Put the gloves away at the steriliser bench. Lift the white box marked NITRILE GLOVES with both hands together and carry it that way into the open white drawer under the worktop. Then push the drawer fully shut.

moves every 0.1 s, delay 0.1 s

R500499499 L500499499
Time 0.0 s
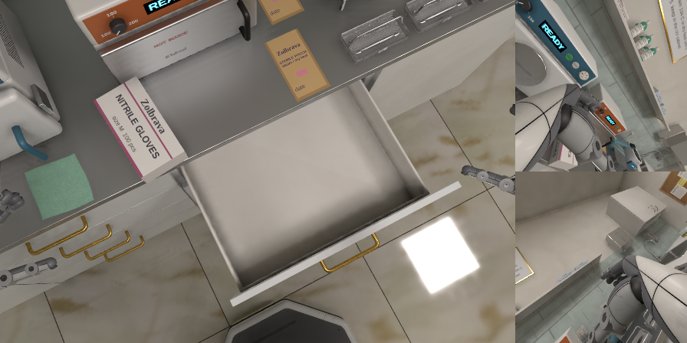C577 R603676300420492559557462573104t509490633i525612635m507613635r489613631e671713182 L421666263579497561560488421104t509510633i525388635m507387635r489387631e399737158

Lt501495501i500497499m500499500
Lt504473505i501484493m500490499r500496499
Lt511435500i503468481m499475495r498487496
L500499498t517406480i503464474m499462487r495468484
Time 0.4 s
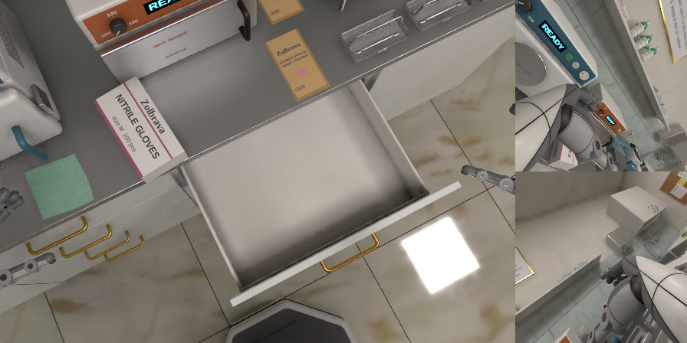C577 R603676300420492559557462573104t509490633i525612635m507613635r489613631e671713182 L421666263579497561560488421099t511495637i526378631m507382635r489385631e399737159

Lt517414466i503474478m498460478r494468482
Li501488488m499477485r494472479
Li501494494m499489490
Lt502492492i501496495m500494494
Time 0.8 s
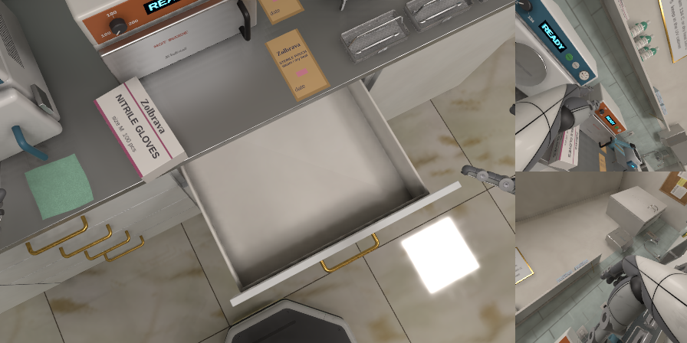C577 R603676300420492559557462573104t509490633i525612635m507613635r489613631e671713182 L421666263579497561560488421040t529401607i528350611m505339616r482348610e399737158

Lt501496495
Rt501505501i500504499m500501500 Li500497496r500499499
Rt504527505i501516493m500510499r500504499
Rt511565500i503531482m499525495r498513496
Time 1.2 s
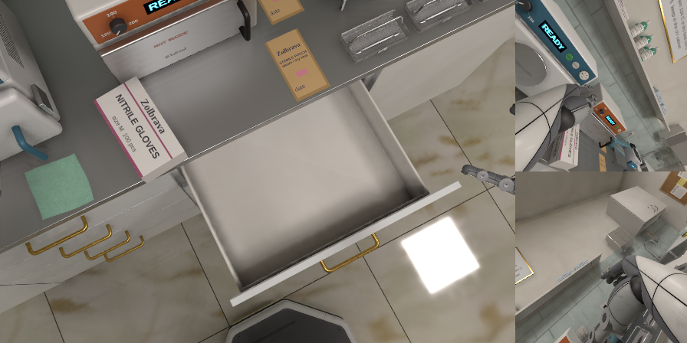C577 R603676300420492559557462573104t509493634i525614634m507613635r489613631e671713182 L421666263579497561560488421038t530396601i529349609m505334610r481344605e399737158

Rt517594480i504537474m499538487r495532484
Rt517586466i503526478m498540478r494532482
Ri501512488m499522485r494528479
Ri500504495m499511490
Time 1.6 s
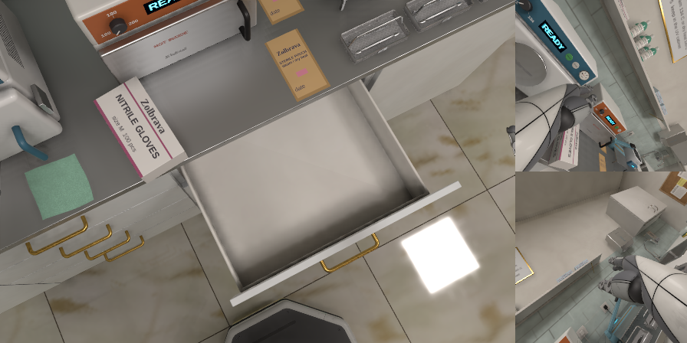C577 R603676300420492559557462573048t527590616i529651610m505657619r483646615e671713182 L421666263579497561560488421038t530396601i528349609m505334610r481343605e399737158

Rt502508491i500504496m500506494
Rt501504495
R493503502499497500500r500501499 L500501501499500499500
R482508507498494500500i500503496 L501503505497500498500
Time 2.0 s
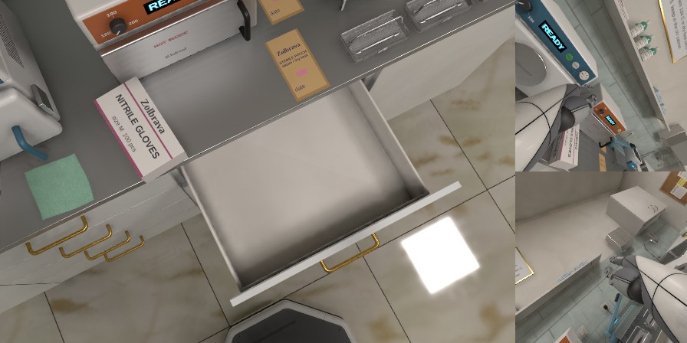C577 R602677300419492559557462573039t530604601i528653608m505666610r481656606e671713182 L421666263579497561560488421038t530396601i528349609m505334610r481343605e399737158

R472513513496490501500 L502506510495500498500
R465517517495488501500 L503507513494500497500
R461519518494486501500i501503496 L504508513492500496500
R457519518493485500500 L504508513492500496500
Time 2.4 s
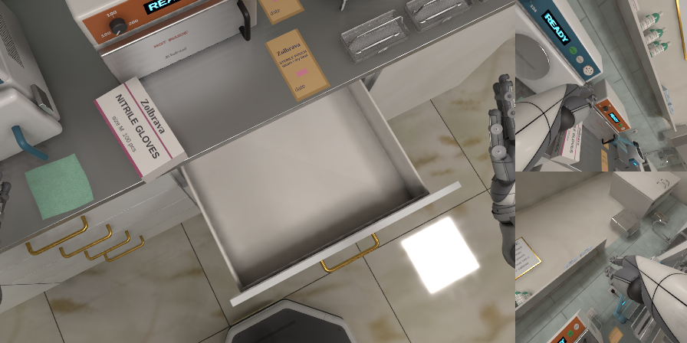C577 R589683306411494545545468583039t530604601i528653608m505666610r481656605e670718194 L422669268579499561559479422038t530396601i528349609m505334610r481343605e399736161

R455519518492485500500 L504508514492500496500
R454519518491485499500 L504508515491500496500
R454518518490485499500i500503496 L504509515491500496500
R453516517490485499500 L505509515492500496500
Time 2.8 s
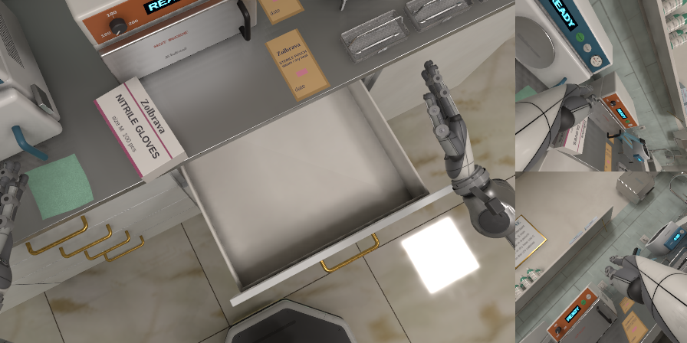C577 R568692314403498524524479595039t530604601i529653607m505666610r481656605e663726213 L424673275580502561557465426038t530396601i528349609m505334610r481343605e398733167

R453515516489486498500 L505510515491499496500
R452515515489487497500e489480551 L505510515491499496500
R451513514488487497500e486479552 L505510515491499495500
R450512513488488497500e482479552 L505510516491499495500
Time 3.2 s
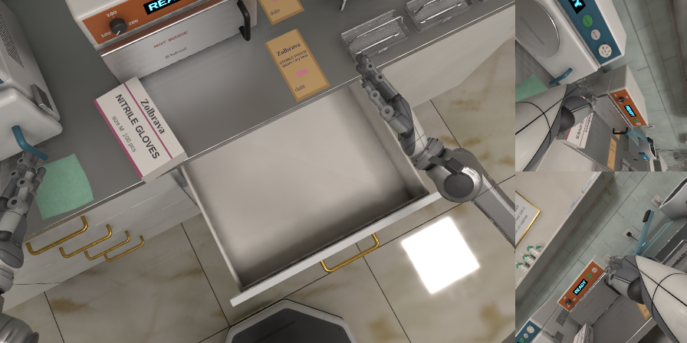C577 R546699321400501502502495600039t530604601i529653607m505666610r481656605e657725235 L426678283579504561555451432038t530396601i528349609m505334610r481343605e398730173

R449511511488489496500i500502498e479476551 L506512518491499496500
R448509509487489496500i501503496e475474550 L506512518490499496500
R448507507486490495500i500502497e472472549 L506512517490498496500
R448506505486491494500i500502498e469472547 L506514518490498496500
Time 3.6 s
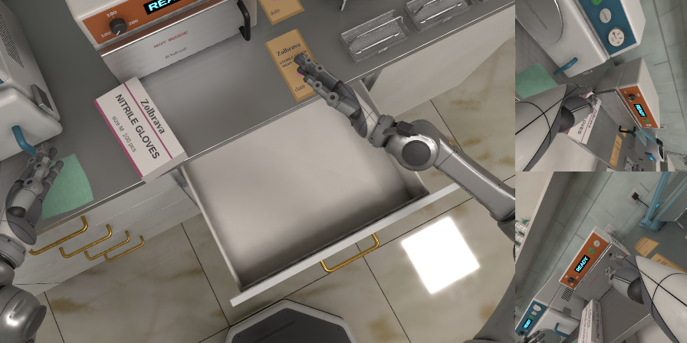C577 R523705325402503482483515597040t530604601i529655604m505666610r481656605e646718256 L429684291579508561552438441038t530396601i528349609m505334610r481343605e399728180

R447505503486492493500i500499501 L506514519491498495500
R446503501486492492500i500499501 L506514519491498495500
R446501498486493492500 L507515519490497496500
R446500496486495492500 L507514519490497496500
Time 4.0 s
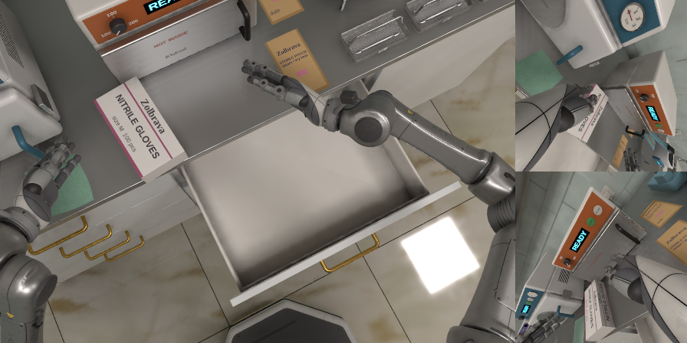C577 R499707326406506468472537589040t530604601i529655605m505666610r481656605e631708275 L432691301578511562548426453038t530396601i528349609m505334610r481343605e402726188

R446499495486496491500 L507514518491497496500
R446498493487496491500 L507514518491497496500
R449497491488497491500 L506514517491497496500
R454497491489498491500 L506512515492497497500
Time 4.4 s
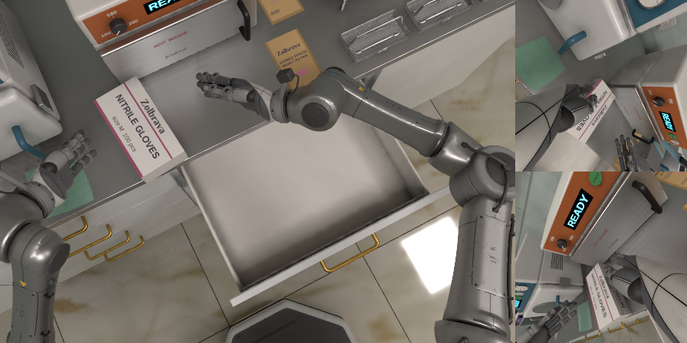C577 R476708324409509459472559576040t530604601i529655605m505666610r481656605e610700288 L435698310576515563544417466038t530396601i528349609m505334610r481343605e405723196

R463497492491499492500 L505509512494498498500
R471497493494500494500 L505507509495498498500
R482497495496500496500 L504505505
R493498497 L502501501499499500500
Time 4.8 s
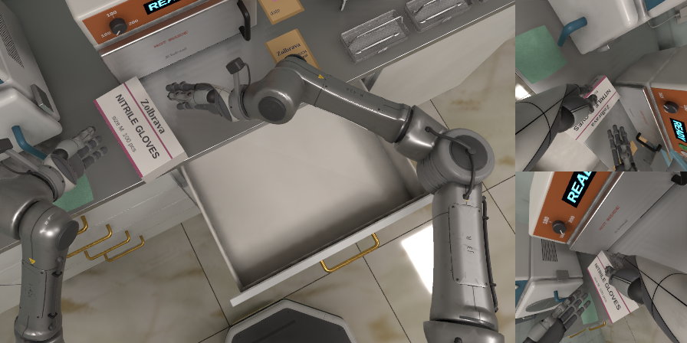C577 R461707321411512456477570567040t530604601i529655605m505666610r481656605e593694294 L437703315575518564542413475038t530396601i528348609m505334610r481343605e408721202

R499499498
L501498499500500500500
L500498499
hold
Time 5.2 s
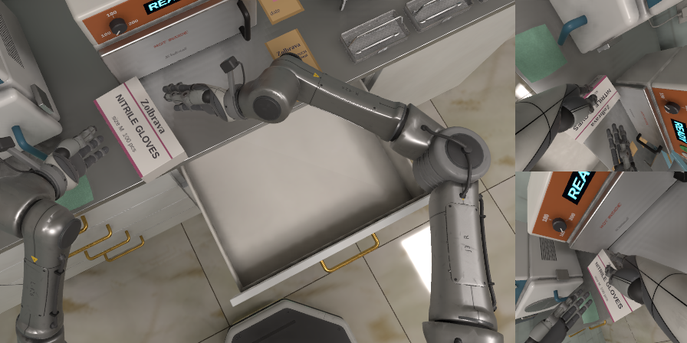C577 R460707321411513456477571566040t530604601i529655605m505666610r481656605e591693295 L437703316575518564542412476038t530396601i528348609m505334610r481343605e409721202

hold
R500498498 L500498498
hold
R501498498 L500498498
hold
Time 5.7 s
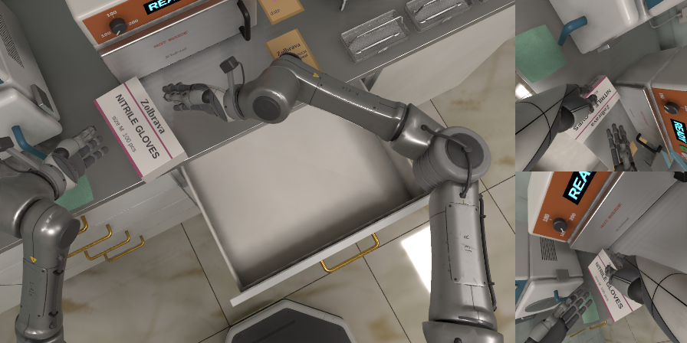C577 R460707321411513456477571566040t530604601i529655605m505666610r481656605e591693295 L437703315575518564542412476038t530396601i528348609m505334610r481343605e409721202

hold
R498508497 L502508499
R495516495 L503516500
R493522494 L503522501
R493524494 L504525501499500500500
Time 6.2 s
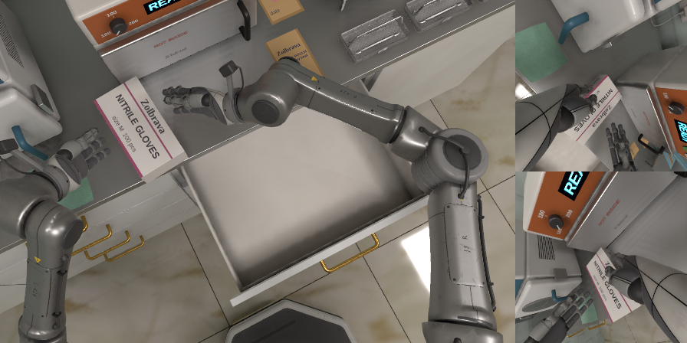C577 R459710320411513456477571566040t530604601i529655605m505666610r481656605e590695294 L437706315575518564542413476038t530396601i528348609m505334610r481343605e409723201

R493523494 L505523501
R494518494 L504518500
R494512494 L505512501
R493506494 L507505503
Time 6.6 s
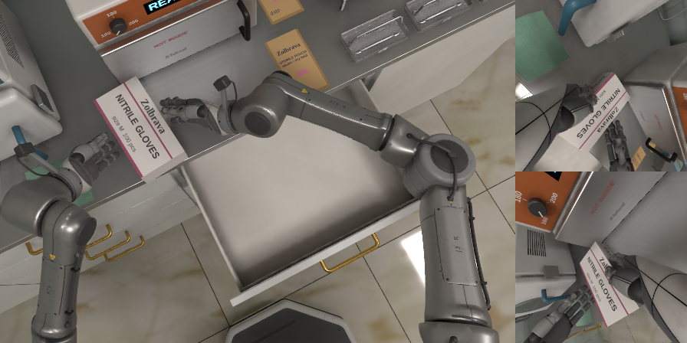C577 R456720318411513456477571566040t530604601i529655605m505666610r481656605e588701293 L439717316575519564542412476038t530396601i528348609m505334610r481343605e412728200

R493501494 L508502504
R493499493m500500499 L508500504
R492499493500500500500m499499500 L508499504
R492498493m499497503 L509498505i501498497
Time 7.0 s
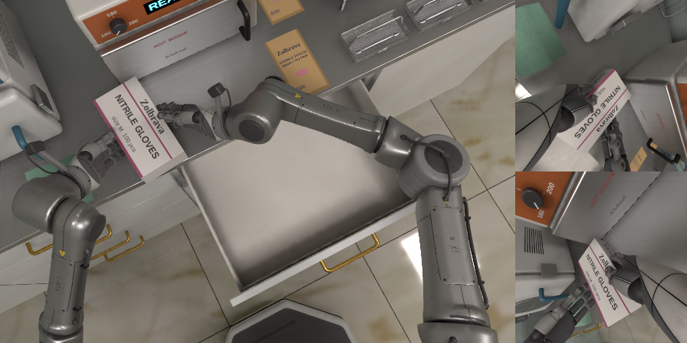C577 R453722316411514457478571567042t530604601i529656604m505669607r481657604e586700294 L442718318574519564543413477040t530396601i528346607m505333609r481343605e414729201

R493496494i500498502m499497504 L507497504
R495494494i500497504m499494507r500497504 L506494501m500504504r500502502
R499489489m499493508 L508489496i501499498r500503503
R502483484i501496505m500493509r501496505 L510484490502501497500i501501499m499505505r500503504
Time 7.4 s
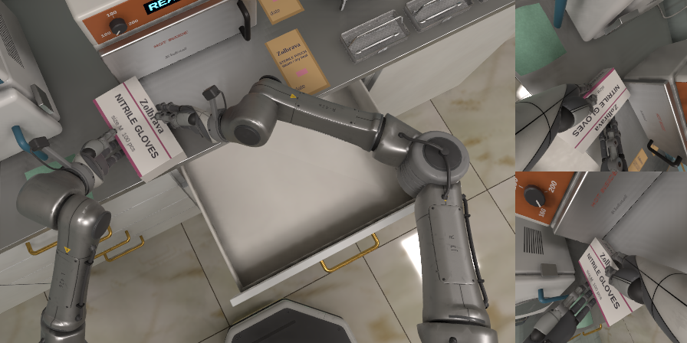C577 R451722316410515458481571568043t530604601i528658601m504670604r480659602e585698294 L443718319573521565544413479042t530396601i529344604m505331606r481341602e414728203

R505479477m500492510r502496505 L514480483i501500498r500503504
R507479473r502496505e510489501 L516480479i501501499
R506483476i502495505r502495505e506491501 L514484482i501499497m499507508r500505506
R503487481i502495506m501492510e502499500 L511489488i501499497
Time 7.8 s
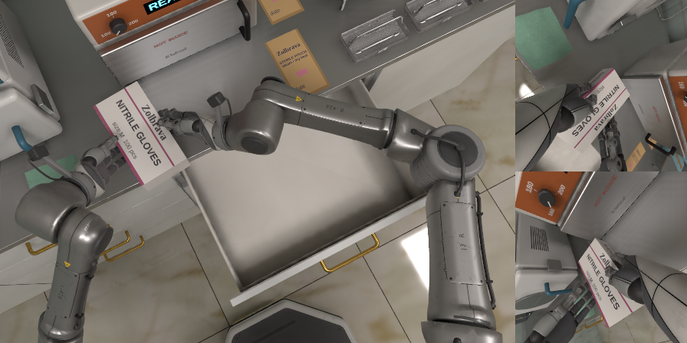C577 R455715309410515459481571568042t530604601i528657603m504669606r480658603e590691295 L446711312573521565544413479042t530396601i529344603m505331605r481341602e413728201

R500493487i502495505m501491510r502495505e499507499 L508494495i501498495m499508509r500506507
Ri501496505m500491510r502496505e496511499 Li501498496m500508510
Rm500492509r501495506 Li502497494r501507507
Rm500491510 Li502497494m500509511r501507508
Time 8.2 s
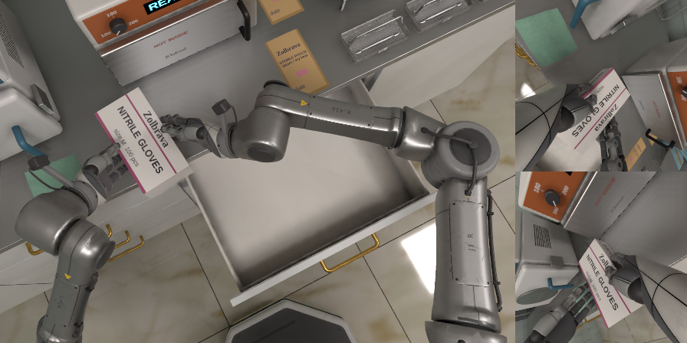C577 R457713306410516459481571568041t530604601i530654605m505668608r481656605e592687295 L448709309573522565544413479042t530396601i529343602m504331606r480341603e412728200

Rm500490510r501496505 Li502497493r501507508
R497496492i500497503 L507497499i500498496m501510511
R503496487499498503500m499490510 L513496495503503497500i499500500r502508509
R510495481m499490511r501497503 L520495490i499501501m501511512r502509509
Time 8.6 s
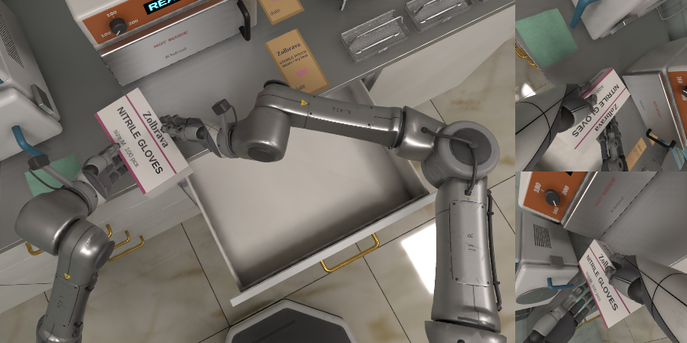C577 R457713306410516459481571568040t530604601i530654606m505667609r481656606e593687295 L448709309573522565544413480043t530396601i530342600m504331606r480342603e412728200

R517494476498499503500i499498502 L527494485503503497500m501512512r502509509
R523495472498499503500 L533495481502504497500i500501501m501512513r502508509e505509496
R528496467498499503500i499498502m499489511 L539496478502505497500i499501501r502508508
R532498464498499503500 L543498475503505497500i499500499r502507508
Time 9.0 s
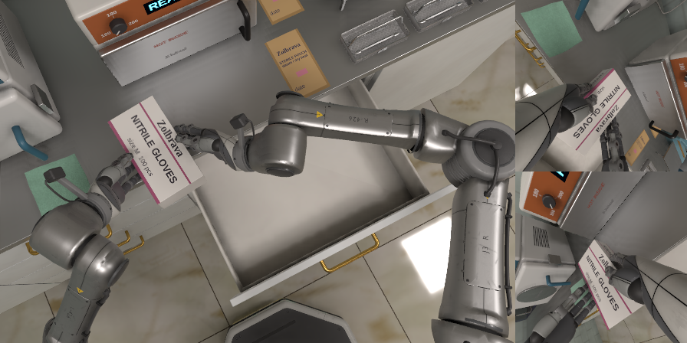C577 R466711299409516462483571569040t530604601i529654605m505667609r481656605e602683294 L456708302574523563545413479040t530396601i529345605m504334609r481344606e413730199

R535501463498498503500 L546500473503505496500m501511511
R536504463498498503500i500498502m500488512 L548503473502505496500r502506506
R536507464498498503500 L548507475502506496500
R536510465498498503500 L547510476i500499497r502505505
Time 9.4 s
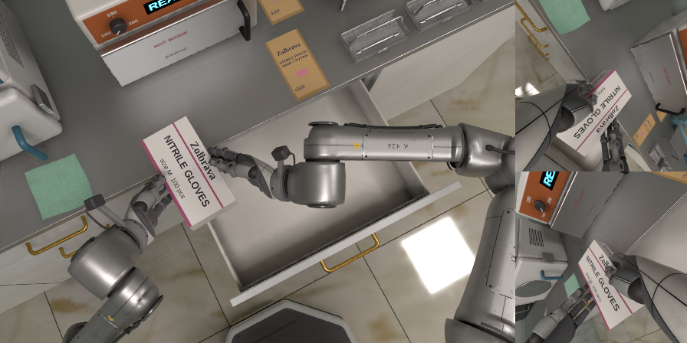C577 R483713287407516466487570570040t530604601i529654605m504667609r481656605e618679288 L474709290576523561544413478039t530396601i529346606m505335610r481345607e417735198

R536515467498498504500m500488513 L547515478503505496500i500498496
R535520470 L546519480503505497500i500498495r501504504
R532526476498497504500m500487513 L545525484i500497494e538534489
R529531481 L542531489502504496500i500496493m501510510e542536484
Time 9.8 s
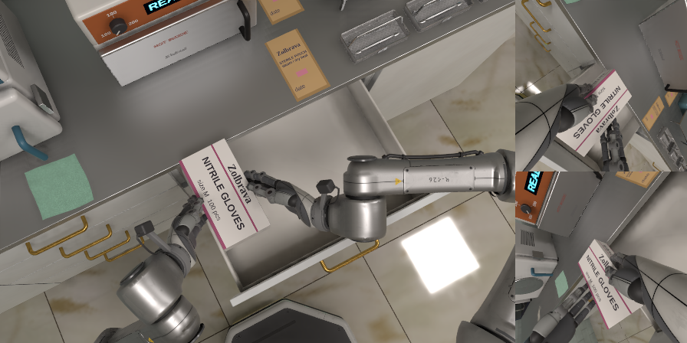C577 R501720276406516469488570570040t530604601i529654605m505667609r481656605e635680279 L492716280578524558544414476040t530396601i529345605m505334610r481345606e425743196

R525537488498497503500 L536536497i500499500r501504505e531530479
R518541495 L529541504i500502504e522524477
R510543503498497503500m500486513 L520543511i500503505e516520478
R503544510 L513544518502503496500m501512513r501505505e512516481
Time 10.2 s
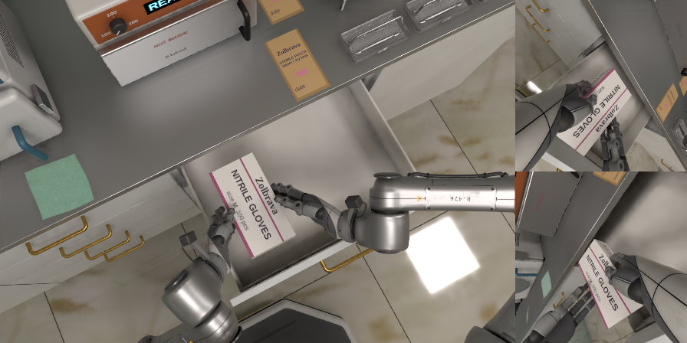C577 R514736274406516469489570570040t530604601i529654605m505667609r481656605e645683270 L506732278579524556544414475041t530396601i529343602m505333608r481343605e438755190

R497544515m500486514 L508543522i500501501m501513513r501504504e509512485
R492543517 L503542524i500501500r501505505e507508489
R489540517m500486514 L500540525r501506506e506506492
R487537517499498503500 L499537524i500501502m500514514e506504496
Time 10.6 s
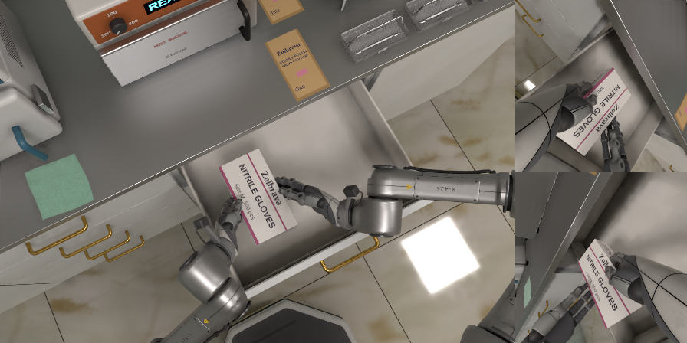C577 R516756283406515469489571570040t530604601i529654605m505667609r481656606e641689273 L507752287580525555543413475041t530396601i529344604m505333608r481343605e441759185

R486533515i500499502m500485515r501498502 L498533522i500502502e501501500
R486530512 L498530519503501496500i500501501r501505506e497498502
R486526509 L498526517i500500499m501514514r501505506
R487523507i500499501m500484515 L499523514i500500501
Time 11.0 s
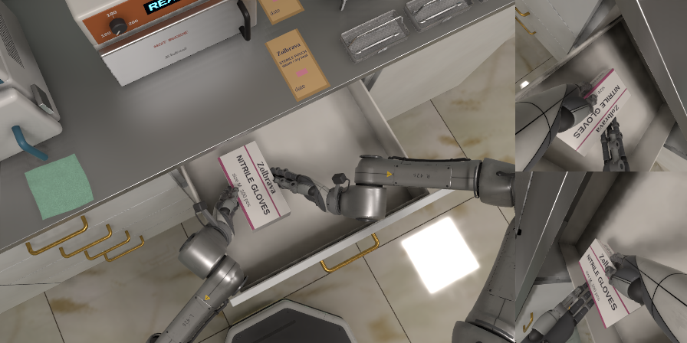C577 R514772293406516469489571570040t530604601i529655605m504667609r481656606e630694280 L504769297580524555543413475040t530396601i529345604m504334609r481344605e441759185

R488519504 L501519511i500500501m501514514
R489516502m501484515 L503515508
R490513500m501484515 L504512506m501515514
R491510498m501483516r501499502 L504510505
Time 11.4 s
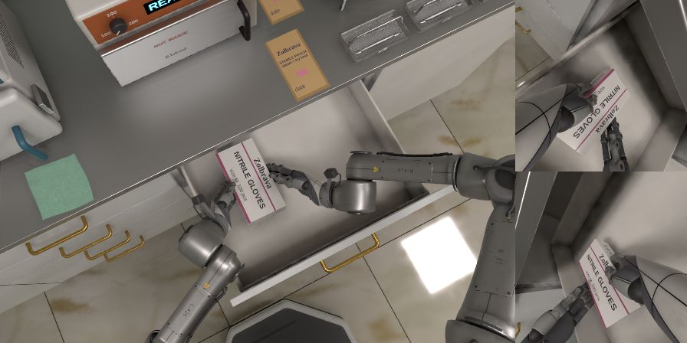C577 R512782297406516469489571570040t530604601i529655605m504666609r481656606e622698283 L502779302580524555543413475040t530396601i529345604m504334609r481344606e442759186

R491507496 L504507504m501515514r501505505
R492505495 L505505502
R492502495 Lr501504504
Rr500497502
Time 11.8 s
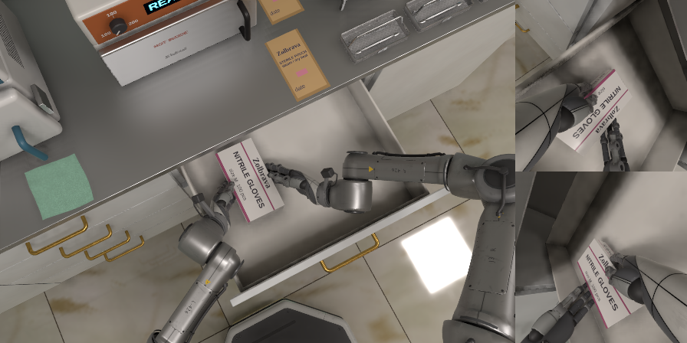C577 R511787299406516470490571570040t530604601i529655605m505666609r481656606e620701284 L501783303580525555544414475039t530396601i529345605m505335610r481345607e443760185

Rr500497502 L506498502
R492498494498497505500m499483515r500499501 Lr500503503
Ri499500500m499484515r499500500 Lm500513513r500502503
Lr500502502
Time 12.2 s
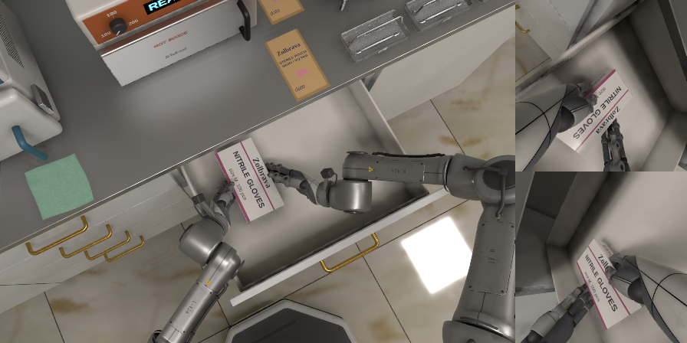C577 R511787299406516470490571570039t530604601i529654605m506665610r482655607e620702284 L501784303580525555544414475039t530396601i529345605m505335611r481345607e444760185

R493498494m498484515r499500499 L506498501
R499497497 L500497498m499512512r500502502e493499498
R504496500 L495496495e488498495
R506492501i501500499r500501499 L492492494r500500501
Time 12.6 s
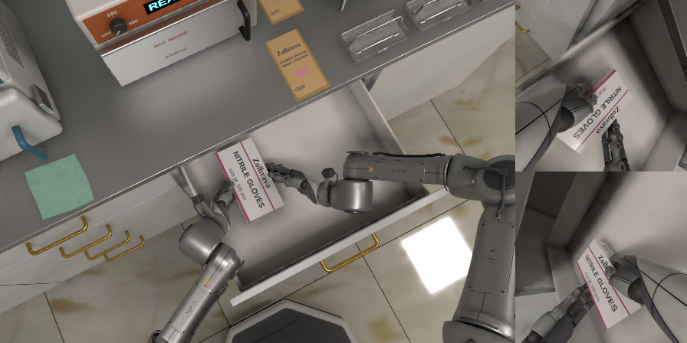C577 R512787299406516470489571570039t530604601i528655605m505664612r481655606e620701284 L501783303580524555544414475039t530396601i529345605m505336612r481346607e443760185

R508487501m501488510 L492487494m501511510r500498498
R511482498501497501500m502493506 L495486495503502498500m501507506r500498497
R514478495502497500500m503496503 L499486495503502500500m501503502r500500499
R520473493504497499500m502503498 L501484494503503501500m501500500r500501500
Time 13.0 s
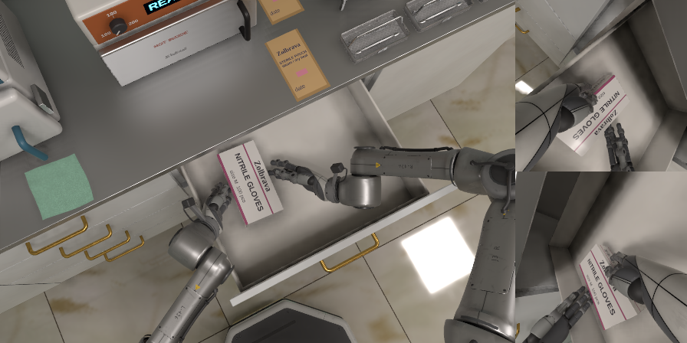C577 R516782300406514468486571569033t530604601i529654604m503652623r481656605e621694285 L497780301581521554541413472035t530396601i529345605m504344620r481346609e438759183

R525468491506497499500m501512489 L501483493503503502500m501499499r499497496
R529463487507497499500m500513487 L502480492504503503500m500494495
R532461484507498498500m500509491 L503479491504504503500m500492492
R533460481507498498500m500505495 L503479490504504503500m499492492
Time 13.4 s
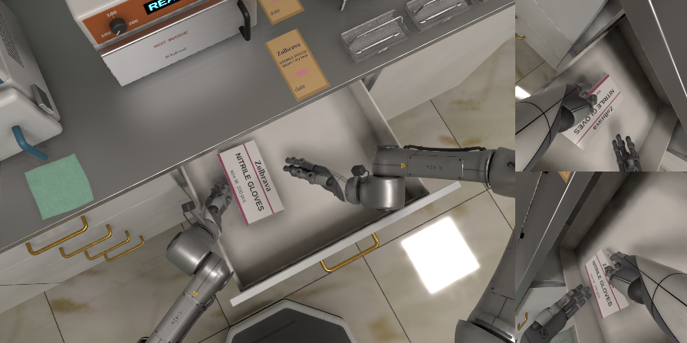C577 R527769296408519466486565574037t530604601i529655604m505661615r481656605e633681280 L498772298582522552543416467036t530396601i529345605m505343619r481348611e436758182

R533461479508498498500 L502479491504503503500r500496495e490495501
R533463477508499498500 L502479491504503503500m500498497
R533464474508499499500 L502479491504504503500
R534467471508499499500 L502479490504504504500
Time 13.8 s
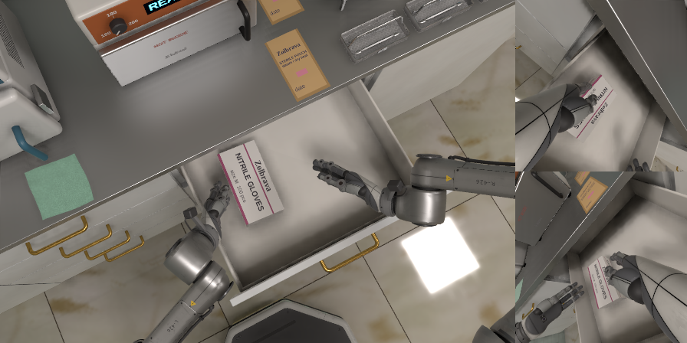C577 R542753288409527468488557582040t530604601i529655604m505666610r481656605e649665266 L499763294584523549546421460040t530396601i529345605m504335611r481347610e432756182

R534469469507500498500 L503479490504503504500
R534473467507500498500 L503479490504503503500r500501500
R535477465507500499500 L503478490505503503500r500497496
R536483463506500498500 L503478489505504504500e491493503
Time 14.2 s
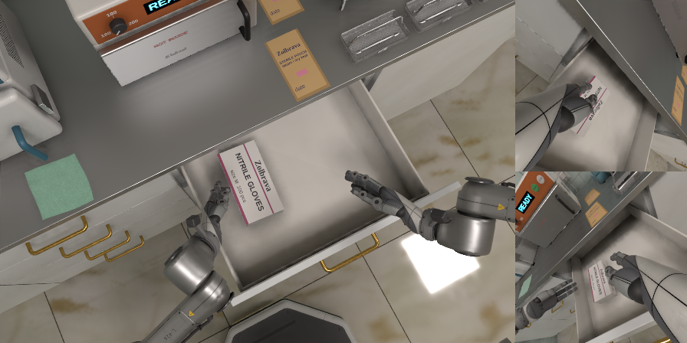C577 R558739275410534472490547588040t530604601i529655604m505666610r481656605e660650245 L501754290585525547548426453040t530396601i529345605m505335610r481347610e430755182

R537489462505500498500 L504477488505504504500e490492504
R537497462503500497500 L503477487505504504500
R537506462502500496500 L503476487505504504500
R536516464500500496500 L503475486505504505500
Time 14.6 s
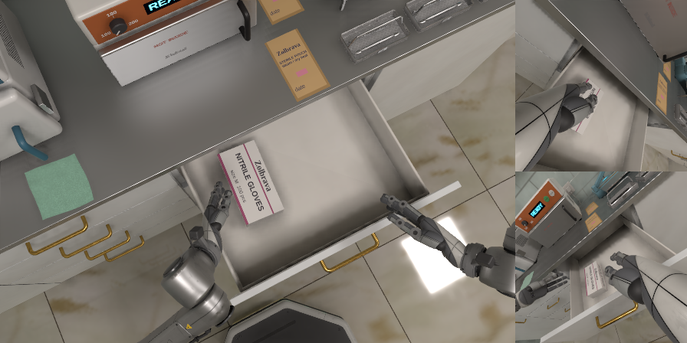C577 R574734260411540476493540591040t530604601i529655604m505666610r481656605e664637223 L502745285585528544550433445040t530396601i529345605m505335610r482347610e426752183

R535524467498499495500 L503474485505504505500
R531533474495499494500 L504472484506504505500e490490506
R524539482494499494500 L505470482507505505500
R512540496494498495500 L504471482507505506500
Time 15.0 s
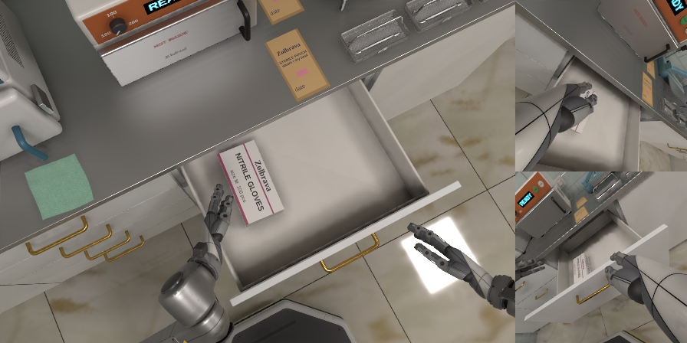C577 R589745246414545476497543590040t530604601i529655604m505666610r481656605e664635219 L504733278585531542552442437040t530396601i529345605m505335610r482347610e423749186

R501534509494498496500 L503475484506504505500
R494521516496499497500 L502484489503503503500
R490508518 L501492494
R490501517 L500497496501501500500
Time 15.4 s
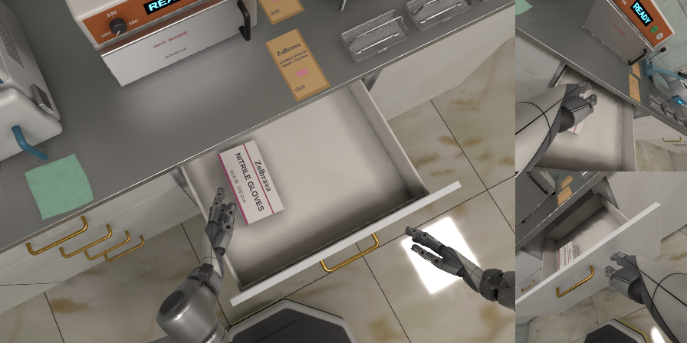C577 R591759249417547470497550586040t530604601i529655604m505666610r481656605e664645233 L505723272585534540552451430040t530396601i529345605m505335610r482347610e420745188

R490499517
R489500520501500500500i500499502 L500499499
R487500524502499500500i501499501
R484501529503499500500i502500501
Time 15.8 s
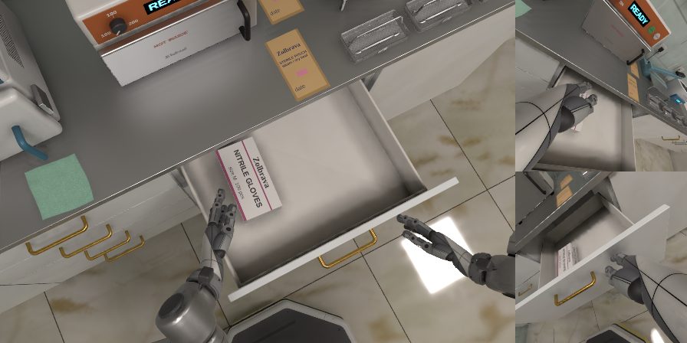C577 R587760257417547470498550587039t530604601i527653606m505666610r481656605e663648237 L506722271585534539552452429040t530396601i529345605m505335610r482347610e420745188

R481501533503500501500i503502499
R478501538503500501500i504502498
R476501543504500501500i504502497
R475500546504500501500i504502497
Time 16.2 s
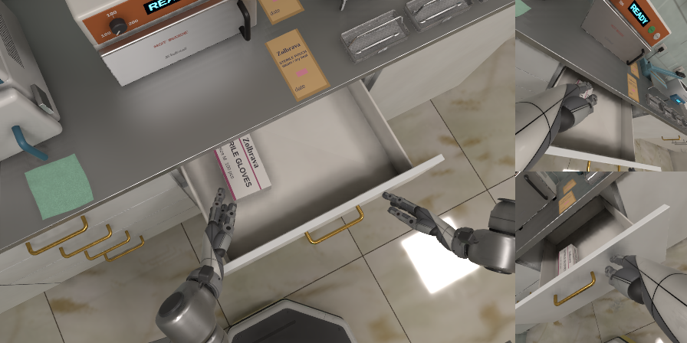C577 R579761272417548472497547588039t530604601i527652608m505666610r481656605e661653245 L506723272585534539552452429040t530396601i529345605m505335610r482347610e420745189

R475500546504499500500i505504495
R474501546504499500500e481512531
R474501546504500501500i505504495e478512532
R476500546505500500500i505504496e477511530
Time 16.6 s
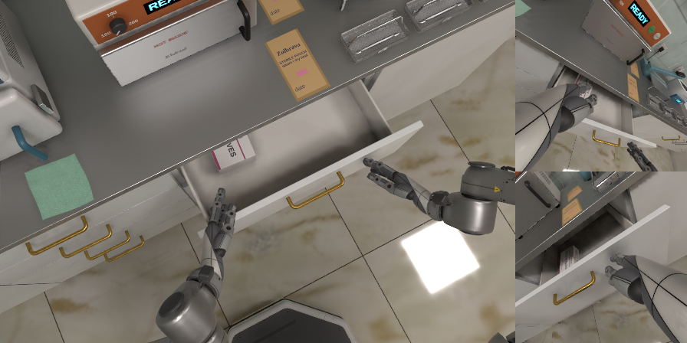C577 R569762292416548473496543590039t530604601i528654606m505666610r481656605e654659257 L506723272585534539552452429040t530396601i529345605m505335610r482347610e420745189

R477500544505500500500e478509527
R479500539504500500500e479509524
R482500534504501500500i504502497e479507521
R485499529504501500500i503501498e482507517
